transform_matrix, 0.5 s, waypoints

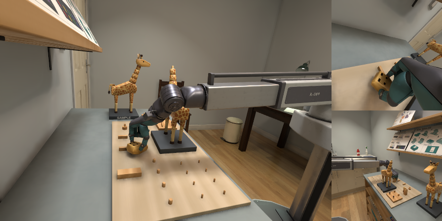R 849 192 44, 5 7 -100, 83 -55 0, 10, tips 15 25 122, 16 69 123, 7 32 76, -8 29 69, -16 30 60. Camera 732 745 354, 4 -96 -28, -99 -7 10
matrix: 0.549 0.834 0.046 0.849 0.831 -0.551 0.072 0.192 0.085 -0.001 -0.996 0.044; gripper: 0.010; thumb: 0.015 0.025 0.122; index: 0.016 0.069 0.123; middle: 0.007 0.032 0.076; ring: -0.008 0.029 0.069; little: -0.016 0.030 0.060

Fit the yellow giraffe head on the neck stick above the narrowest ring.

matrix: 0.473 0.880 0.041 0.843 0.877 -0.475 0.073 0.176 0.084 0.001 -0.996 0.108; gripper: 0.000; thumb: 0.017 0.040 0.117; index: 0.018 0.054 0.120; middle: 0.007 0.032 0.072; ring: -0.008 0.028 0.065; little: -0.016 0.031 0.058
